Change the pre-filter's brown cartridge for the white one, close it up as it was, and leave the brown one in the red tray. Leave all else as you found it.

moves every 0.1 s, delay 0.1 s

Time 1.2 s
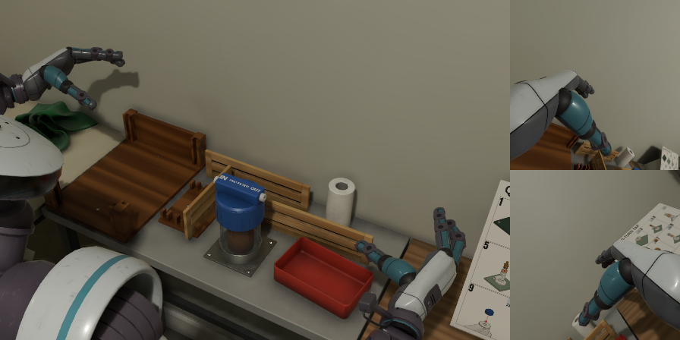C538 R562683438482511598594472520119t521486652i530630654m506630655e495785352 L414670544596518477473527408119t521513652i530370654m506370654e255707492

hold
L504497495501502501500t500499500
L510493488503504504500t500494502i500504501m500502500
L517488480505507507500t500499500i500501500
L524484473507510509500t500499500i500501500m500502500
L527481469508511510500t500501500
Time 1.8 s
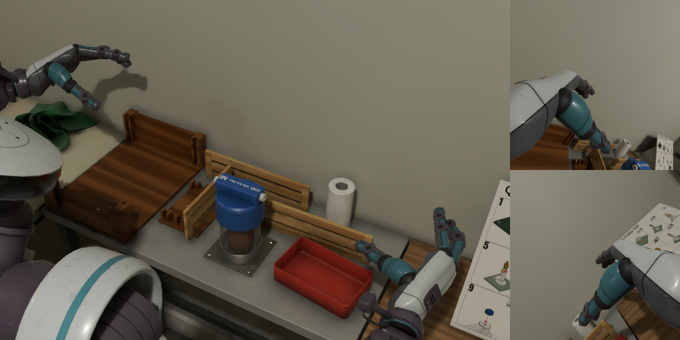C538 R562683438482511598594472520119t521486652i530630654m506630655e495785352 L420666537592526471464530412118t521510653i530373654m506372654e258706496

L528481468509511510500m500501500
L527483468509511511500
L526484469509512511500
L525485470510511511500
L524487472511510511500e540481531
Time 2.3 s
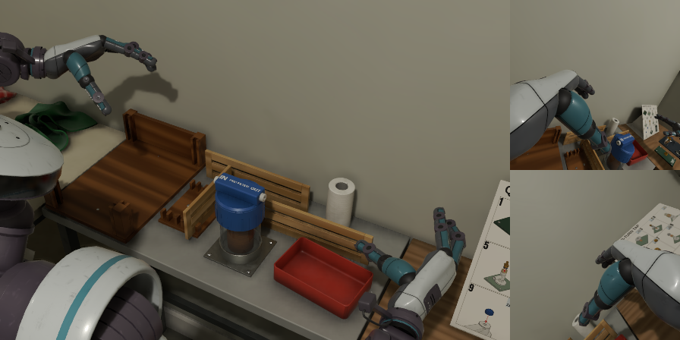C538 R562683438482511598594472520119t521486652i530630654m506630655e495785352 L434658519577549459440534428118t521511653i530373654m506373654e277705515

L524489473511510511500e540478529
L524490474511510511500
L524492476511509511500
L524494478511508511500
L524496480512507512500
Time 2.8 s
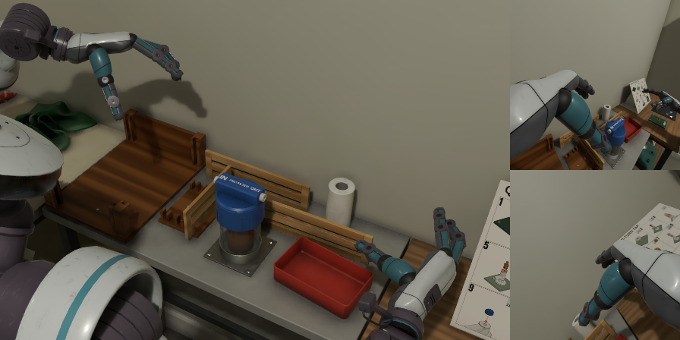C538 R562683438482511598594472520119t521486652i530630654m506630655e495785352 L446654505556572459421532447118t521511653i530373654m506373654e300693531

L525498482513507512500
L526502484513505512500
L527506486512504512500e542467510
L528509489512502512500e541466507
L529513490513501513500e543467505
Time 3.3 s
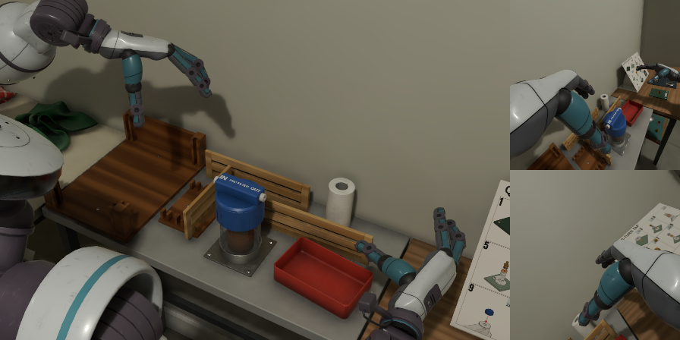C538 R562683438482511598594472520119t521486652i530630654m506630655e495785352 L459656496534590473410523463118t521511653i530373654m506373654e324677539

L529519492513499513500e544469502
L529525493512496513500e542471500
L526529493510494513500
L523532493508492513500
L518529495506493510500
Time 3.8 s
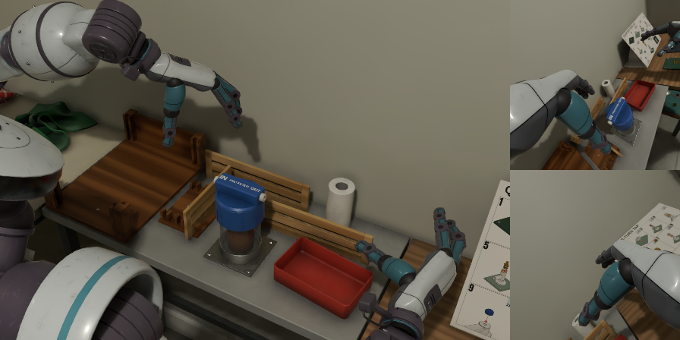C538 R562683438482511598594472520119t521486652i530630654m506630655e495786352 L473670493510599494408507461118t521511653i530373654m506373654e347661540

L512520497504495506500
L506511498503497503500
L502506498501498502500
L501503499
hold
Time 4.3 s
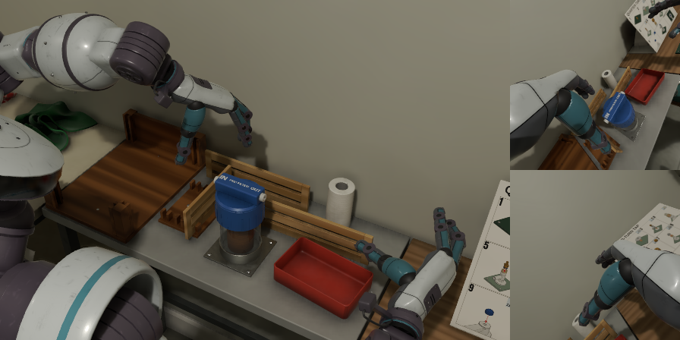C538 R562683438482511598594472520119t521486652i530630654m506630655e495786352 L477678492500600499411500454118t521511653i530373654m506373654e359657539

L500501500501500500500
hold
hold
L501501500t500499500i500501500
L507508498500501500500t500498501i500502501
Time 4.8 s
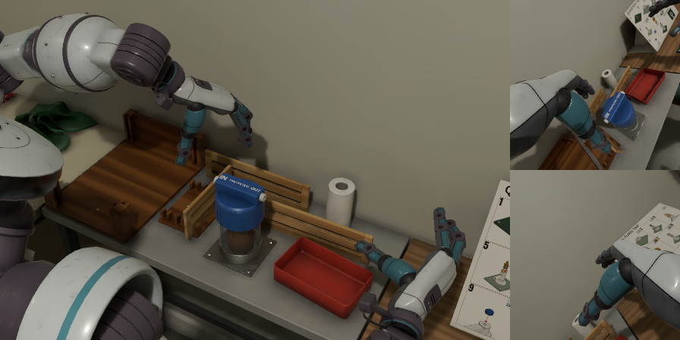C538 R562683438482511598594472520119t521486652i530630654m506630655e495786352 L478678492500600500411500454118t521511653i530373654m506373654e359656539

L514516496500502500500t500495501i500505501m500502500
L520524494500503500500t500498500i500502500e516511500
L524529493500503500500t500499500m500501500e519514500
L521532493t500494502i500502501m500502501e517515500
L515532495500502500500t500488503i500507502m500504501
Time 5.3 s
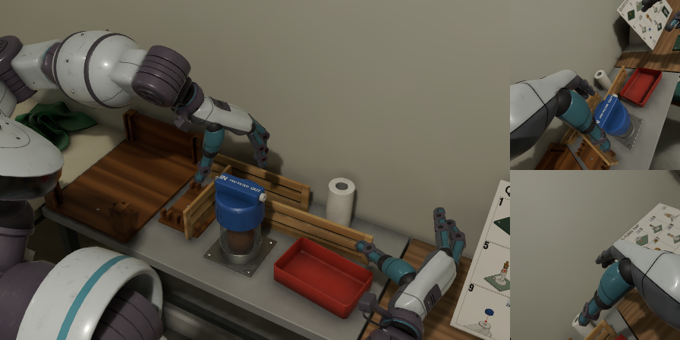C538 R562683438482511598594472520119t521486652i530630654m506630655e495786352 L487690489500600500409500458112t522508653i530376655m506374654e366661539

L508532497m500504500
L502533500t500494501
L500526501
L500519501500500499500t500510497i500493498m500497500
L500513500t500510497i500492498
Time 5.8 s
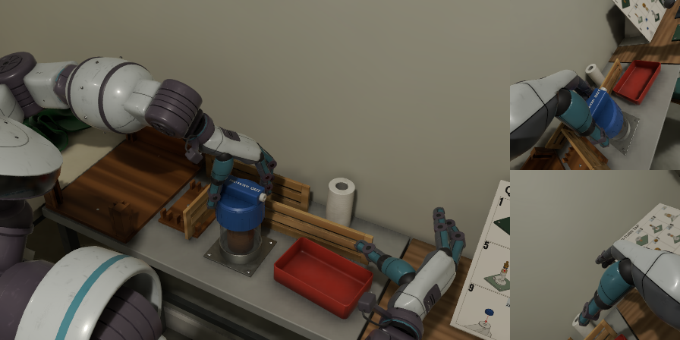C538 R562683438482511598594472520119t521486652i530630654m506630655e495785352 L490705488499600500409499459101t521502655i530382656m506378655e369671539

L500507500t500510497
L500502500t500503499i500499499
Lt500499501i500501500
Lt500497501
hold
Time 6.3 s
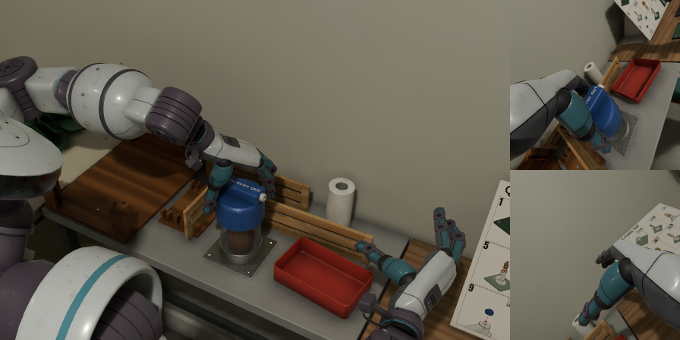C538 R562683438482511598594472520119t521486652i530630654m506630655e495785352 L490708488500600500409500460114t521510653i530376654m506376655e369673539

hold
Lt500497500i500504500m500503500
Lt500493500i500508500m500506500
Lt500491500i500510500m500509500
Lt500490500i500505500m500510500
Lt500501500i500499500m500504500
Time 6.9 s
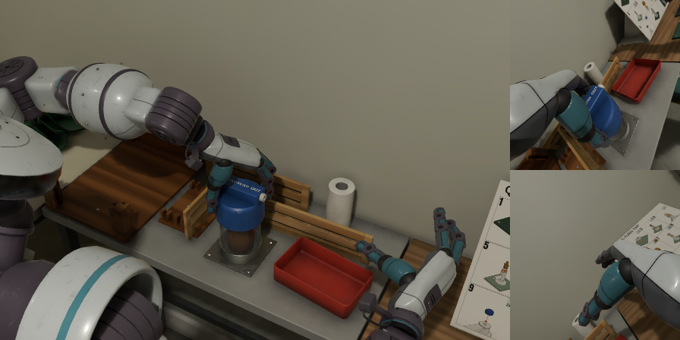C538 R562683438482511598594472520119t521486652i530630654m506630655e495785352 L490708488500600500409500460098t522501653i530384654m506383655e369673539

L500500500i500499500m500505500
Lt500485501i500510501m500503500
Lt501470500i500520501m500508499
Lt502459498i500526500m500512499
hold
L500500500500496500500t501462498m500513499e503495499
L500500500500490500500e507491498
L500500500500482500500t503462498
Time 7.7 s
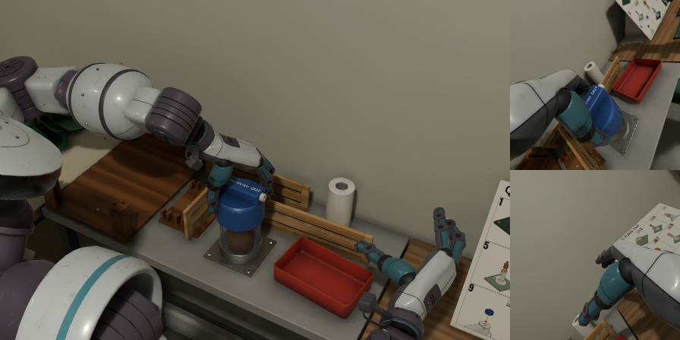C538 R562683438482511598594472520119t521486652i530630654m506630655e495785352 L490708488500600500410500457093t520499653i531385655m506387655e369673539

L500500501500475500500
L500500501500468500500t510462498i496525500e528484492
L501499501500463501500t512462498e532462487
Re500500501 L501500500500463501500e530441481
L501500500501468501500e525438479
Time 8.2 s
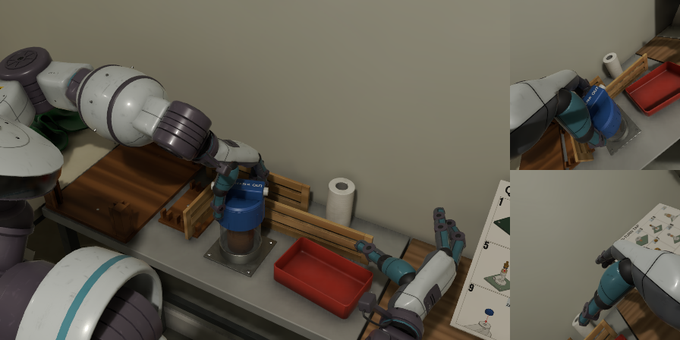C538 R562683438482511598594472520119t521486652i530630654m506630655e495785352 L490708488501600499439500421092t519499653i531386655m505388655e380663536

L502499500501478501500t506462498i498523500m501509499e518456483
L502500500500489501500t505464498i498522500
Lt505464499
Lt505465499
Lt505466499i499521500m502508499
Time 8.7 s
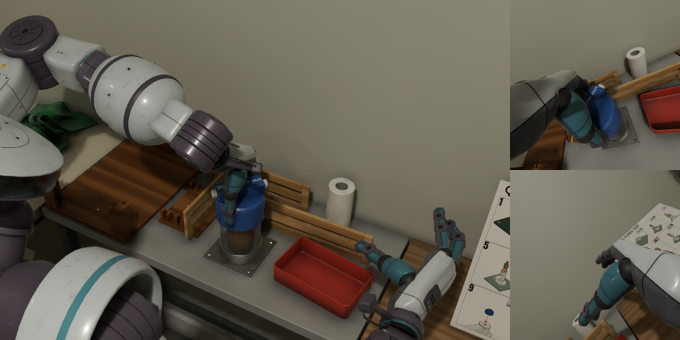C538 R562683438482511598594472520119t521486652i530630654m506630655e495786353 L489708488500600500470500405092t521500653i530386655m504389654e387646530

L500500500500500500500
hold
L501500500
hold
L500500500
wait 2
Lt502466499i498521500
Lt501476501i498515501m501506500
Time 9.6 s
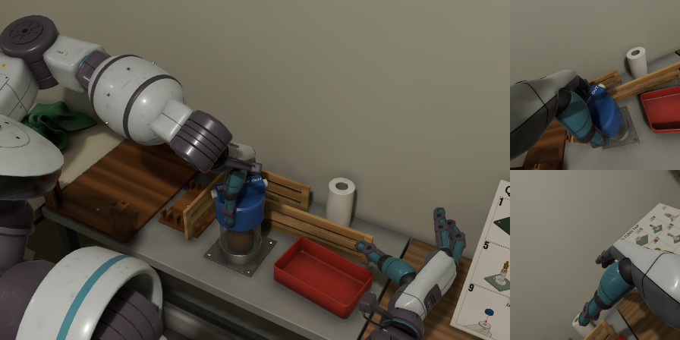C538 R562683438482511598594472520119t521486652i530630654m506630655e495785353 L489708488500600500469500405093t523500653i530385655m505388654e387646530

L502500500t500493501i499504501m500502500
L503497501t500501500i500499500m500499500
L502488501
L505479500500501500500t501500500i501499500m501499500
L518478501500505500500i500499500m500499500
L532483506500508500500t501501500i500496500m500496500
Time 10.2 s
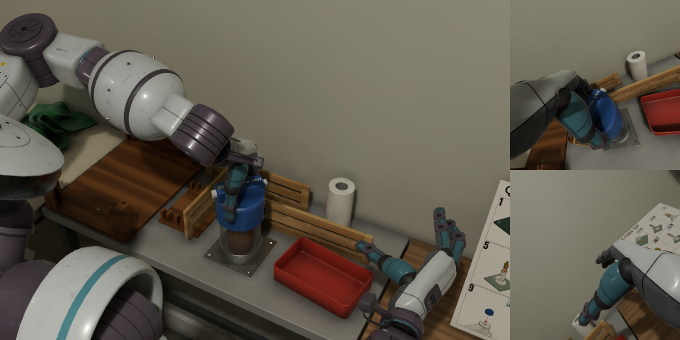C538 R562683438482511598594472520119t521486652i530630654m506630655e495785353 L490703488500600500469500405098t522504653i530384655m505387654e387644529

L538492519500509500500t500505500i500493500m500491500e512500495
L535498530500509500500i500493500m501490500e503503500
L524500530500509499500t499503500
L512500527500509499500
L500500530500509499500
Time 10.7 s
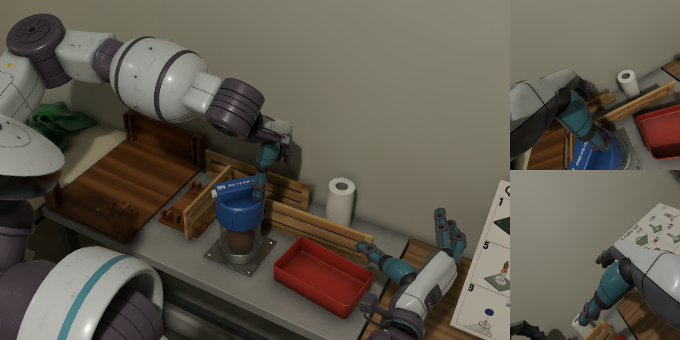C538 R562683438482511598594472520119t521486652i530630654m506630655e495785353 L507699498499600500454500411113t522509653i530375655m505377655e391644528

L489500535500509499500t498497501
L474500527500509499500t496496501e459507515
L463500512500509499500e453503514
L462499489500509499500t494500500e460500510
L470498471500509500500
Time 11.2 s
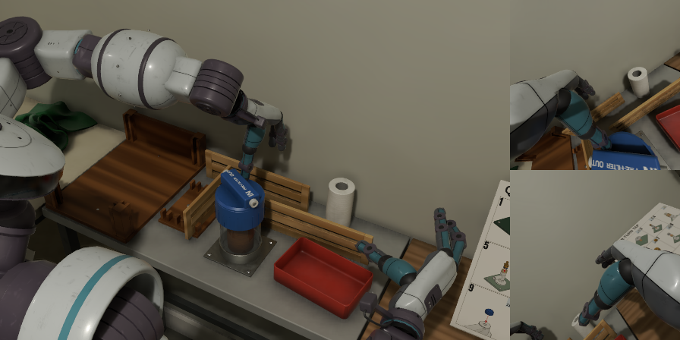C538 R562683438482511598594472520119t521486652i530630654m506630655e495786353 L499699511500600500441500419110t523506654i530375655m506376654e375648534

L487500458500509501500t497505499
L507500454500509501500t499505499
L527500461499509501500t502505499e533496491
L540500474499509501500t505504499e538497489
L545499494500509500500t507502500
